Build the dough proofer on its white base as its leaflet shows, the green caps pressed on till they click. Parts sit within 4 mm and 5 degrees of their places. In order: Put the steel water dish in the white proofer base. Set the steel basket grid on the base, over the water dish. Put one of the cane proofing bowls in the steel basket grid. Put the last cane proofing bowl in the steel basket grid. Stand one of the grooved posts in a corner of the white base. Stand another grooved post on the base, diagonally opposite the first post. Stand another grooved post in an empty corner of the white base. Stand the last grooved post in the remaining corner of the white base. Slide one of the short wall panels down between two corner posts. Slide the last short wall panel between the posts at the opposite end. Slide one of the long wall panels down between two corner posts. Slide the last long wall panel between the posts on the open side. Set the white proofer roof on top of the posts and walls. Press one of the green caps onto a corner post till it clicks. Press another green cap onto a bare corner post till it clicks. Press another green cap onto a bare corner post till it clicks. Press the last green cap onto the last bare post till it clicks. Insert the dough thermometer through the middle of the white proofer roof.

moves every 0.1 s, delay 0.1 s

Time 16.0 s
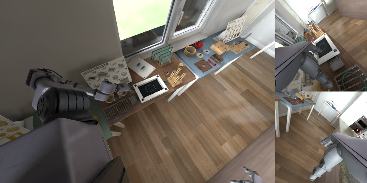C566 R645670195500600500587500549096t515488623i526605624m505606625r484606622l460602603e548638161 L474680327500600500413500451096t515512623i526395624m505394625r484394622l460398603e377599312 E561565

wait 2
Rr501490501l500498501
Rr504458494l505476507
Rr505437467l511447495
Rr503449447l512440467
Rr501478457l507462454
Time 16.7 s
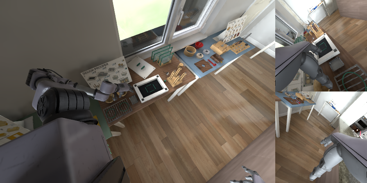C566 R645670195500600500587500549096t515488623i526605624m505606625r488562613l466574610e548638161 L474680327500600500413500451096t515512623i526395624m505394625r484394622l460398603e377599312 E561565

Rr500496479l501490466
Rr500499494l499502485
Rr500501495l500501494
R492504497500506500500t500503501i500497501m500496500 L505500510501501502500
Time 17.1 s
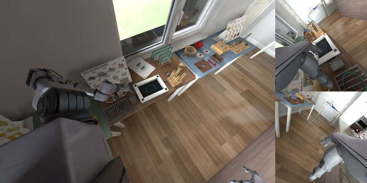C566 R645670195500600500587500549096t515488623i526605624m505606625r489539570l473538563e548638161 L474680327500600500413500451096t515512623i526395624m505394625r484394622l460398603e377599312 E561565

R479510491500515500500t500505501i500495501m500495500r500501498 L512501525503502505500
R464518486500525500500m500495500l500500499 L524498538503506508500
R456522482500532500500t500504501i500495500m500495500 L535494543502512510500
R451525480500537500500t500506501i500498500m500497500 L546484539499521510500
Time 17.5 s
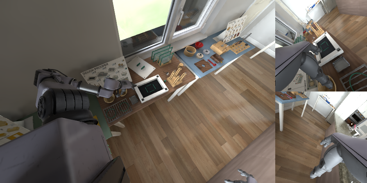C566 R637674192500600500595500531094t515492624i525600626m505602625r489540566l473537560e539643158 L478680336494600503411496454096t515512623i526395624m505394625r484394622l460398603e382605315 E561565

R449525479500538500500t500521502i499491501m500491500r500500498l500500498 L551474525495529507500
R448525478500538500500t500501500i500499500m500499500r500499500l500499500 L551464510493534502500
R448526478500538501500t500510501i500494501m500493500r500500499l500500499 L548458499493536498500
R454523481500533501500t500490498i500504499m500503500r500500501l500500501 L542456493495536494500
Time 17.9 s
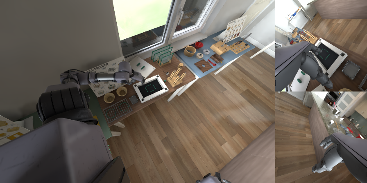C566 R616684183501600500598499478074t515505626i525594626m505595625r489540565l473537559e517651158 L498670347485599501402485491096t515512623i526395624m505394625r484394622l460398603e403618324 E561565

R464518485499526501500 L537454490496535491500
R478511491499517501500 L528459490497530491500
R490506496 L521467491498524492500
R498501498500502500500t500499500 L513479494499515495500
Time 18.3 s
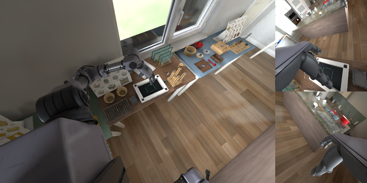C566 R601691177500600500582500443086t515497624i525597625m505597625r489540566l473537559e504653161 L513652344495600501408495539096t515512623i526395624m505394625r484394622l460398603e419620332 E561565

R500500499 L505491497499506498500
hold
hold
L500501500
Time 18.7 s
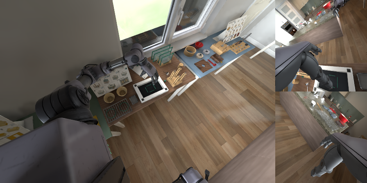C566 R600692176500600500581500442087t515496624i525598625m505597625r489540566l473537560e504653161 L517646342500600500414500551096t515512623i526395624m505394625r484394622l460398603e423620333 E561565

B500500501
B500500506
B500500512
B499501519
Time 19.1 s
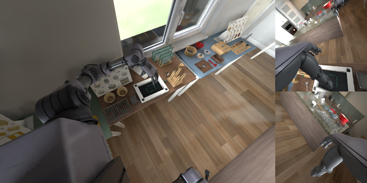C566 R600692176500600500581500442087t515496624i525598625m505597625r489540566l473537560e504653161 L517647342500600500414500551096t515512623i526395624m505394625r484394622l460398603e424620333 E561565

B499501525
B499501532
B499501538
B499501544
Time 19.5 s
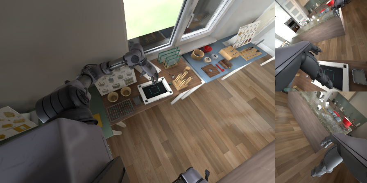C566 R600692176500600500581500442087t515496624i525598625m505597625r489540566l473537560e503653160 L517647342500600500414500551096t515512623i526395624m505394625r484394622l460398603e425620334 E561565

B499501550
B499502555
B498502560
B498502565
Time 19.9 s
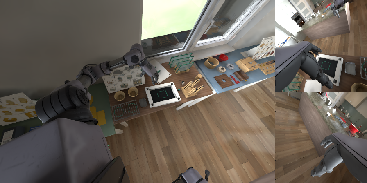C566 R600692176500600500581500442087t515496624i525598625m505597625r489540566l473537560e503653160 L517647342500600500414500551096t515512623i526395624m505394625r484394622l460398603e426620334 E561565

B498502568
B498502574
B498502578
B498502581
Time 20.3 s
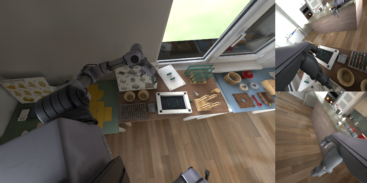C566 R600692176500600500581500442087t515496624i525598625m505597625r489540566l473537560e503653160 L517647342500600500414500551096t515512623i526395624m505394625r484394622l460398603e427620334 E561565

B497502583
B497503584
B498503586
B498502587
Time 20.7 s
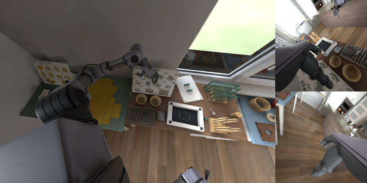C566 R600692176500600500581500442087t515496624i525598625m505597625r489540566l473537560e503653160 L517647342500600500414500551096t515512623i526395624m505394625r484394622l460398603e427620334 E561565

B497502590
B497503590
B498503590
B498502589
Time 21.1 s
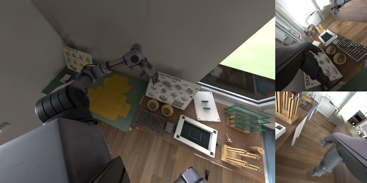C566 R600692176500600500581500442087t515496624i525598625m505597625r489540566l473537560e502653160 L517647342500600500414500551096t515512623i526395624m505394625r484394622l460398603e427620334 E561565

B497502589
B497503586
B498503583
B498502582
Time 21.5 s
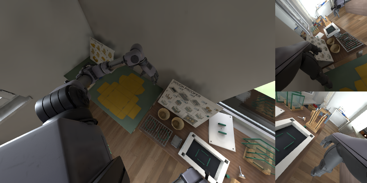C566 R600692176500600500581500442087t515496624i525598625m505597625r489540566l473537560e502653160 L517647342500600500414500551096t515512623i526395624m505394625r484394622l460398603e427620334 E561565

B498502578
B498502574
B498502570
B498502566
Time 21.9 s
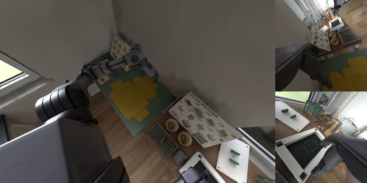C566 R600692176500600500581500442087t515496624i525598625m505597625r489540566l473537560e503653160 L517647343500600500414500551096t515512623i526395624m505394625r484394622l460398603e426620334 E561565

B498502563
B498502557
B498501551
B499501545
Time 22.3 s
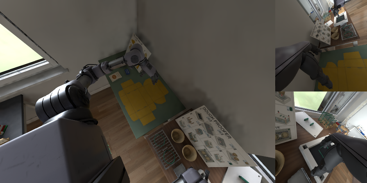C566 R600692176500600500581500442087t515496624i525598625m505597625r489540566l473537560e503653160 L517647342500600500414500551096t515512623i526395624m505394625r484394622l460398603e426620334 E561565

B499501540
B499501534
B499501527
B500501521
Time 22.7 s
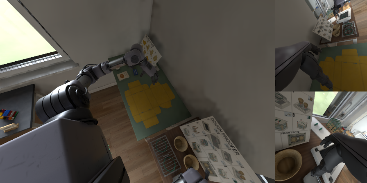C566 R600692176500600500581500442087t515496624i525598625m505597625r489540566l473537560e503653160 L517647342500600500414500551096t515512623i526395624m505394625r484394622l460398603e425620334 E561565

B500500514
B500500508
hold
hold
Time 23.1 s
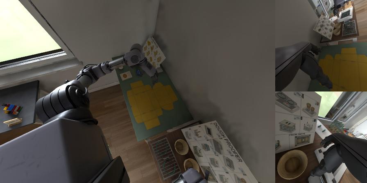C566 R600692176500600500581500442087t515496624i525598625m505597625r489540566l473537560e504653161 L517647342500600500414500551096t515512623i526395624m505394625r484394622l460398603e423620333 E561565

hold
R500500500
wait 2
E493500
E474499
E445498
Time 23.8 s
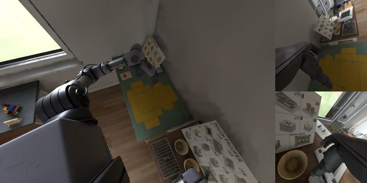C566 R601692177500600500582500442087t515496624i525598625m505597625r489540566l473537560e504653161 L516647343500600500414500551096t515512623i526395624m505394625r484394622l460398603e423620333 E561565

E411497
E381496
E358496
E344496
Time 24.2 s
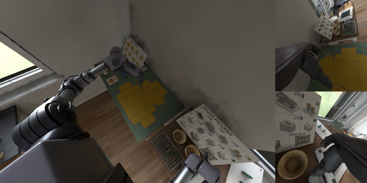C565 R613692209500600500595500469087t515496624i525598625m505597625r489540566l473537560e526653166 L484647343500600500403500523096t515512623i526395624m505394625r484394622l460398603e397621306 E544565

E340495
E347495
E364496
E390497
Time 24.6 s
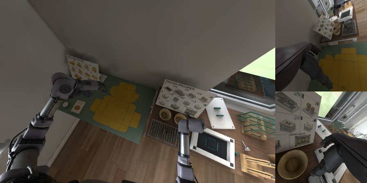C564 R605692283500600500595500533087t515496624i525598625m505597625r489540566l473537560e562653196 L421647312500600500409500459096t515512623i526395624m505394625r484394622l460398603e375621230 E506564

E424498
hold
hold
hold
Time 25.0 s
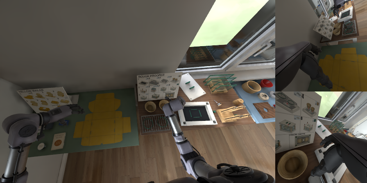C564 R579692320500600500575500566087t515496624i525598625m505597625r489540566l473537560e572654222 L398647276500600500431500428096t515512623i526395624m505394625r484394622l460398603e386621183 E484563

hold
hold
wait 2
R501494496500503500500
R503492490500507500500
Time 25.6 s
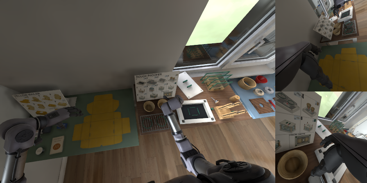C564 R577692322500600500574500568087t515496624i525598625m505597625r489540566l473537560e572654224 L397647274500600500433500426096t515512623i526395624m505394625r484394622l460398603e387621181 E483563

R507508478500515500500
R510530467500522500500
R511543460499526500500
R511545460499526500500
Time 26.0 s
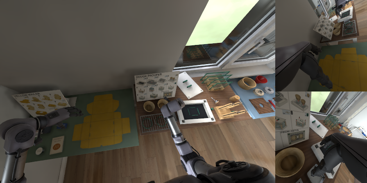C563 R579696314500600501585500552087t515496624i525598625m505597625r489540566l473537560e571654219 L397647274500600500433500426096t515512623i526395624m505394625r484394622l460398603e387621181 E483563

R510543463500525500500
R509543467500522500500
R506536480500513500500
R503529492
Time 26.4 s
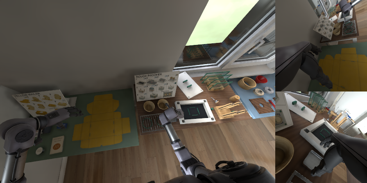C564 R583714298500600500598500519087t515496624i525598625m505597625r489540566l473537560e570653213 L397647274500600500433500426096t515512623i526395624m505394625r484394622l460398603e387621181 E483563

R500516499500501500500
hold
hold
hold
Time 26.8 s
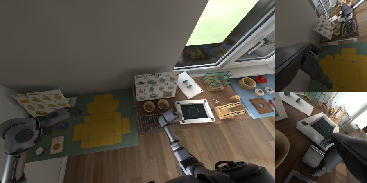C564 R584722296500600500599500515087t515496624i525598625m505597625r489540566l473537560e569654213 L397647274500600500433500426096t515512623i526395624m505394625r484394622l460398603e387621181 E483563

R500506500t500504500i500496500m500497500
R500511500500501500500t500505500i499494500m500495500
R500514500t500505500m500495500
R500516500t500505500i499494500m500495500
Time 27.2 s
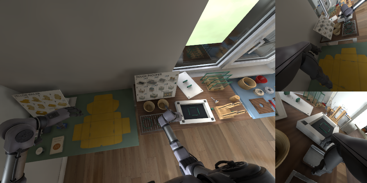C563 R584723296501600501599499514079t515500624i525593625m505594625r489540566l473537560e568654214 L397647274500600500433500426096t515512623i526395624m505394625r484394622l460398603e387621181 E483563

R499517499t500505500i499494500m500494501
R500516498499499504500t500505500i499494500m500495501
Rt500505500i500499500m500500501
Ri500498500m500499500
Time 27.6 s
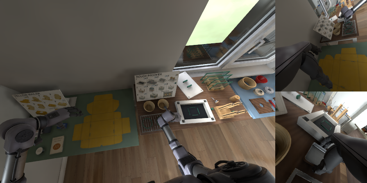C564 R584728296501600500599499514068t515504624i524587625m505586625r489540566l473537560e567654215 L397647274500600500433500426096t515512623i526395624m505394625r484394622l460398603e387621181 E483563

Rt500513500i500494500m500495499r500500498l500500498
Rt501520499i499489500m500490498r500500497
R502497500t501523499i499489500m500490499l500500497
R502484500t502524498i499488499m500488498r500500497
R504470501500498500500r500500497l500500498
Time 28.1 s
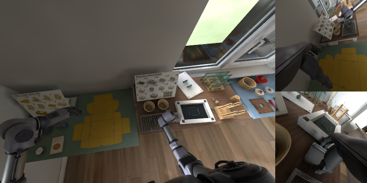C564 R584728296500600500599500514065t515506624i524585625m505586625r489540563l473537557e568654215 L397647274500600500433500426096t515512623i526395624m505394625r484394622l460398603e387621181 E483563

R513462504500490500500l500500498
R524464506500481500500r500500497l500500498
R536474509500473500500
R541484511500468500500r500501497l500501498
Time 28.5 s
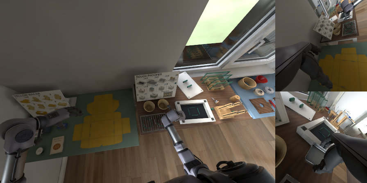C564 R589714297500600500596500527065t515506624i524585625m505586625r489540560l473537555e576652210 L397647274500600500433500426096t515512623i526395624m505394625r484394622l460398603e387621181 E483563

R543491512500466500500
R543494511500465500500
R544496511500465500500i499488500r500501499l500501498
R545499511500465500500
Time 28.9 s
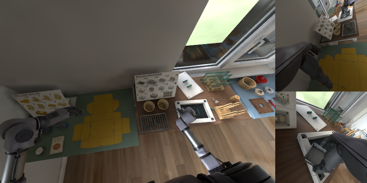C564 R606710302500600500573500568065t515506624i524585625m505586625r488541557l473538553e603641207 L397647274500600500433500426096t515512623i526395624m505394625r484394622l460398603e387621181 E483563

R545502512500465501500
R543504511500466501500r500501499l500501499
R536504509501473501500
R528505507501479501500
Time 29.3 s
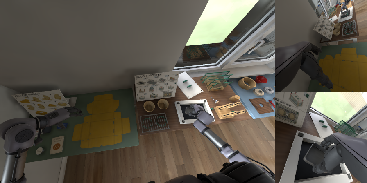C564 R624710307500600499531501595065t515506624i524585626m505586625r488542556l472539551e626624212 L397647274500600500432500426096t515512623i526395624m505394625r484394622l460398603e387621181 E483563

R523505506501483500500
R521505506501485500500
R517509505500488500500
R511512503500492500500
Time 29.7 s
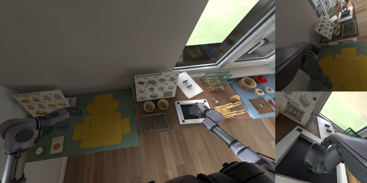C564 R634712309500600500504500600065t515506624i524585626m505586625r488543556l472540551e631618218 L397647274500600500433500426096t515512623i526395624m505394625r484394622l460398603e387621181 E483563

R507515502500494499500
R507515501500494499500
R505513502
R502510501
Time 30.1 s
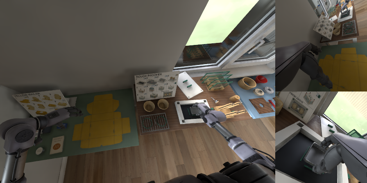C564 R638718310500600500494500600065t515506624i524585626m505586625r488543556l472540551e629621222 L397647274500600500433500426096t515512623i526395624m505394625r484394622l460398603e387621181 E483563

R500506500
hold
hold
hold
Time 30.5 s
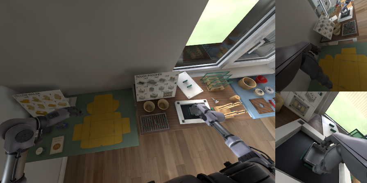C564 R639721311500600500493500600065t515506624i524585626m505586625r488543556l472540551e627624223 L397647274500600500432500426096t515512623i526395624m505394625r484394622l460398603e387621181 E483563

R500503499500500502500
R500506499500500503500
R500507500
R500508501
